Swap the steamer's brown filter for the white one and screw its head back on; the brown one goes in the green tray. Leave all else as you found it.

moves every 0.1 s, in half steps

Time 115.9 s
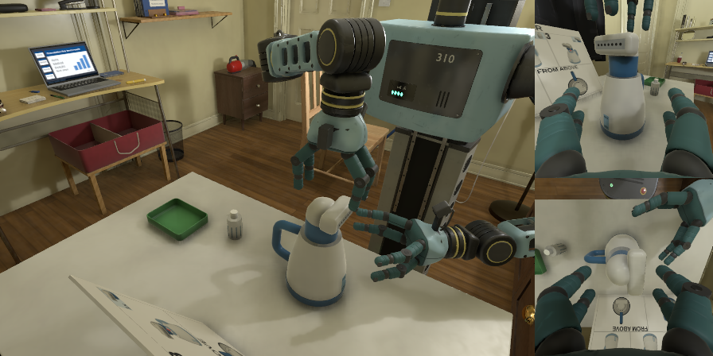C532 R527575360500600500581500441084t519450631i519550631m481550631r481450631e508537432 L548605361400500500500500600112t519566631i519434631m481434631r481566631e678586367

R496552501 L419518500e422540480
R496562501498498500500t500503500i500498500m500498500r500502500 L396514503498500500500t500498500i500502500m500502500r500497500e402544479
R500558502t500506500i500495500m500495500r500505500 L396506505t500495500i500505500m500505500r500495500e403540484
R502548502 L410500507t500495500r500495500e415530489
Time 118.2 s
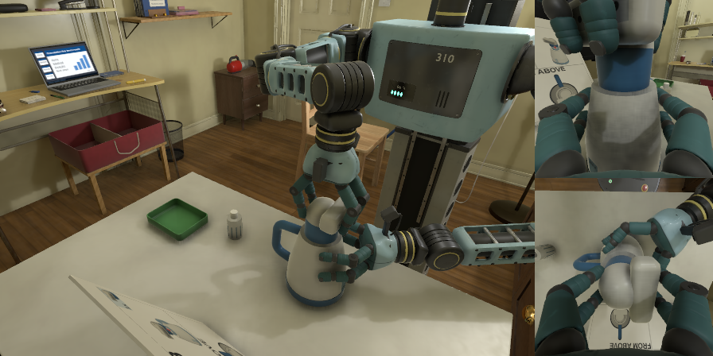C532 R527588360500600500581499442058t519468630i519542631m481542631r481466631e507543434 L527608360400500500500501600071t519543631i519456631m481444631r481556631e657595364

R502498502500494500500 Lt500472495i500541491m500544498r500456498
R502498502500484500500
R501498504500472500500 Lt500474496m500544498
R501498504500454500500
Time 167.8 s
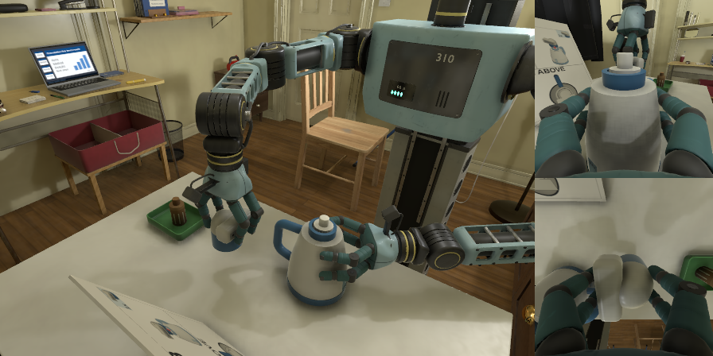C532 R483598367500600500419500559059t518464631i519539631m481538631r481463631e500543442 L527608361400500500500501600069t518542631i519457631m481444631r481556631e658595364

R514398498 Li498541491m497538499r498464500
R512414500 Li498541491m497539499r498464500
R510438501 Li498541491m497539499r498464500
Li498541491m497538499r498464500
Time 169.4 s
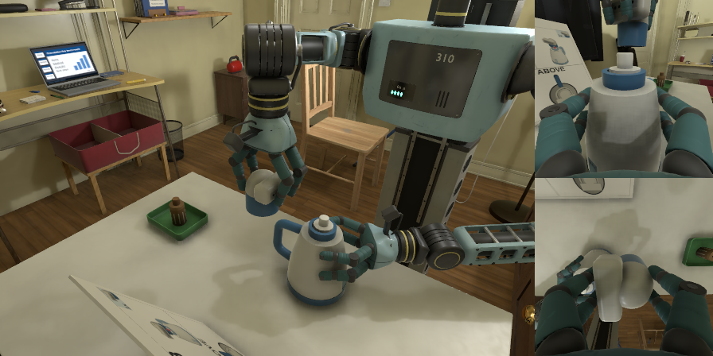C532 R503576363500600500420500560059t518464631i519539631m481538631r481463631e502533440 L527608361400500500500501600069t519542631i519457631m481444631r481556631e658595364

R629478479 Li498541491m497538499r498464499
R627490478 Li498541491m497538499r498464499
R612512480 Li498541491m497538499r498464500
R589530485 Li498541491m497538499r498464500
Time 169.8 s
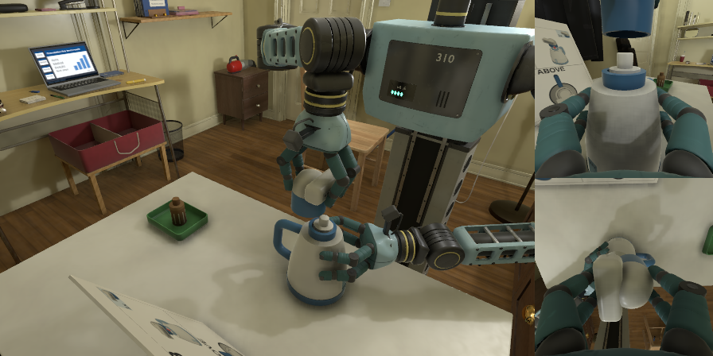C532 R523575360499600500420499560059t518464631i519539631m481538631r481463631e506532434 L527608361400500500500501600069t519542631i519457631m481444631r481556631e658595364

R556542492 Li498541491m498538499r498464500
R529542496 Li498541491m498538499r498464500
R510530499 Li498541491m498538499r498464500
Li498541491m498538499r498464500
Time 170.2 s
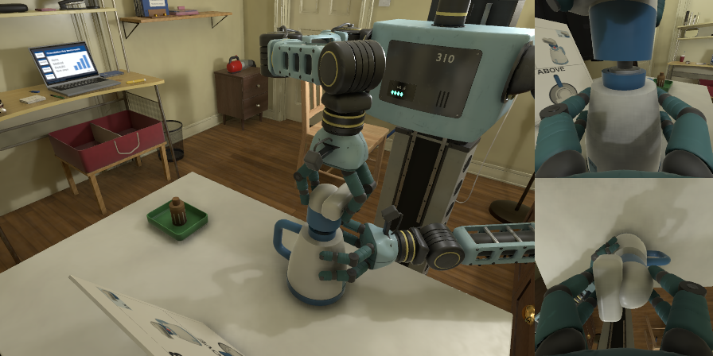C532 R528581359500600500420500560059t518464631i519539631m481538631r481463631e508535432 L527608361400500501501501600069t519542631i519457631m481444631r481556631e658595364

Li498541491m498538499r498464500
Li498541491m498538499r498464500
Li498541491m498538499r498464500
Li498541491m498538499r498464500
R499504504 Li498541491m498538499r498464500
R497514506500498500500 Li498541491m498538499r498464500
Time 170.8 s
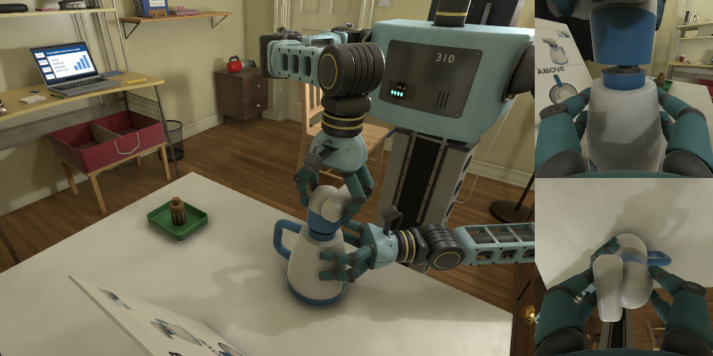C532 R528582359500600500420500560059t518464631i519539631m481538631r481463631e508535432 L527608361400500501501501600069t519542631i519457631m481444631r481556631e658595364

R497522506500496500500 Li498541491m498538499r498464500
R499524504 Li498541491m498538499r498464499
R500520502500506500500 Li498541491m498538499r498464499
R500512500500520500500 Li498541491m498538499r498464500
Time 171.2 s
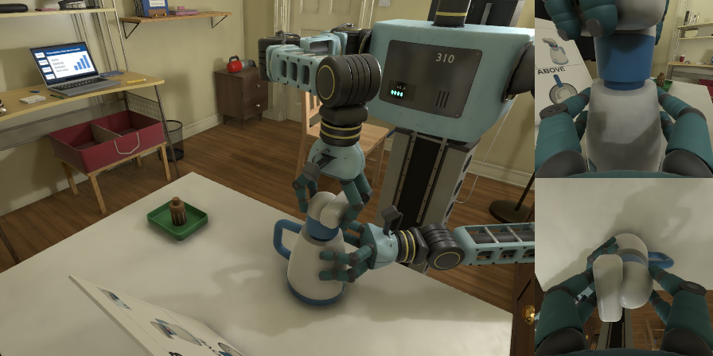C532 R528585360500600500420500560059t518464631i519539631m481538631r481463631e507537433 L527608361400500500500501600069t519542631i519457631m481444631r481556631e658595364

R498506500500540500500 Li498541491m498538499r498464500
R496502499500560500500 Li498541491m498538499r498464500
R495502503498576500500 Li498541491m498538499r498464499
R495502503500584500500 Li498541491m498538499r498464499
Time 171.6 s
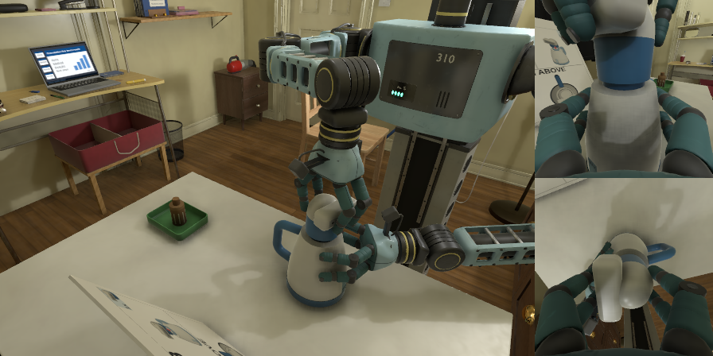C532 R527586358500600500444500583059t518463631i519538631m481538631r481463631e508537433 L527608360400500500500501600069t519542631i519457631m481444631r481556631e658595364

R495502505500588500500 Li498541491m498539499r498464499
R495502505500590500500 Li498541491m498539499r498464500
R497502506500590500500 Li498541490m498539498r498464499
R497502506500590500500 Li498541491m498539499r498464499
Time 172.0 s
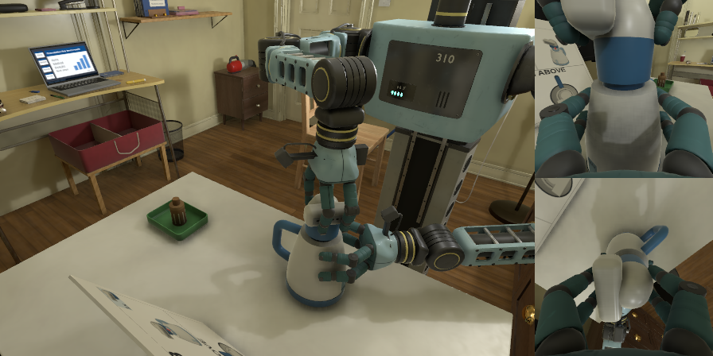C532 R526586358500600500489500599059t518463631i519538631m481538631r481463631e508537433 L527607360400500500500501600069t519542631i519457631m481444631r481556631e657595364

R497502506500588500500 Li498541491m498539499r498464499
R497502506500588500500 Li498541491m498539499r498464499
R497502508500588500500 Li498541490m498539498r498464499
R499502508500590498500 Li498541490m498539498r498464499
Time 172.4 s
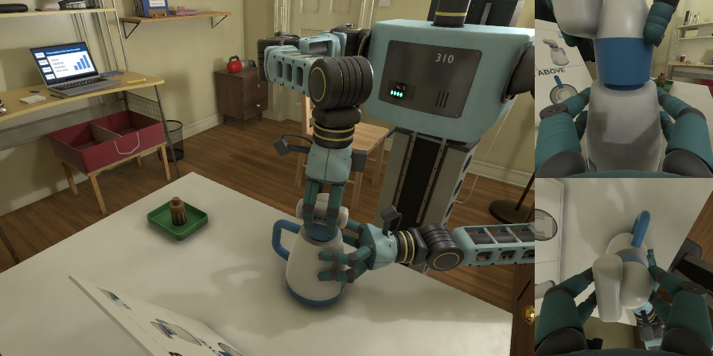C532 R525586358500600499537501593059t518463631i519538631m481538631r481463631e507537433 L527607360400500500500501600069t519542631i519457631m481444631r481556631e657595364

R499502508502590498500 Li498541491m498539499r498464499
R499502506502590498500 Li498541491m498539499r498464499
R499504508502588500500 Li498541491m498539499r498464499
R501502508500588500500 Li498541490m498539498r498464499
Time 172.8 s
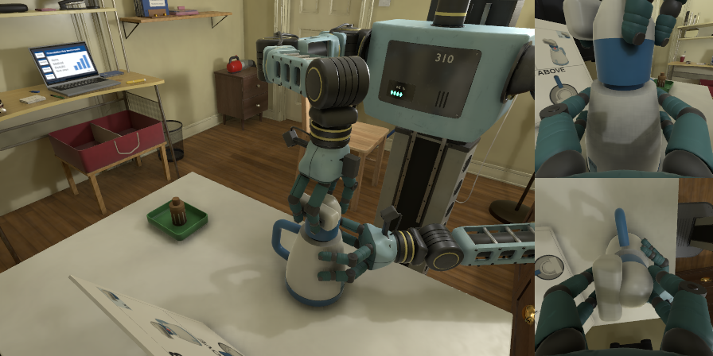C532 R524586359500600500576500564059t518463631i519538631m481538631r481463631e507537433 L527607360400500500500501600069t519542631i519457631m481444631r481556631e657595364

R501502508500588500500 Li498541490m498539498r498464499
R501502506500590498500 Li498541490m498539498r498464499
R501502506500590498500 Li498541491m498539499r498464499
R503502507500590498500 Li498541491m498539499r498464499
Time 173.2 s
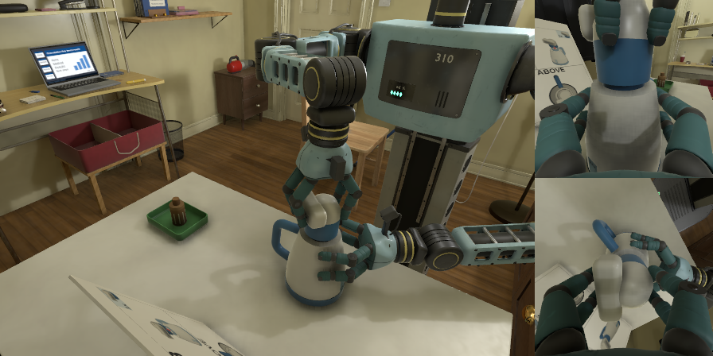C532 R523586360500600499598500521059t518463631i519538631m481538631r481463631e506537434 L527607361400500500500501600069t519542631i519457631m481444631r481556631e657595364

R503502507500588498500 Li498541491m498539499r498464499
R505502507502588498500 Li498541490m498539498r498464499
R505502507500588498500 Li498541490m498539498r498464499
R505502507500590500500 Li498541490m498539498r498464499
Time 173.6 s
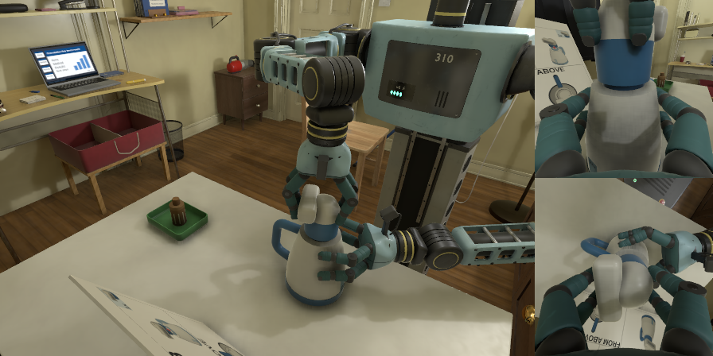C532 R523586361500600500596500472059t518463631i519538631m481538631r481463631e505537435 L527607361400500500500501600069t519542631i519457631m481444631r481556631e657595364

R505502507500582500500 Li498541490m498538498r498464499
R505502509500570498500 Li498541490m498538498r498464499
R505502509500548498500t500513498i500479497m500480497r500521496 Li498541490m498538498r498464499
R505500507500528500500t500499500i500499500m500499500r500499500 Li498541491m498538499r498464499
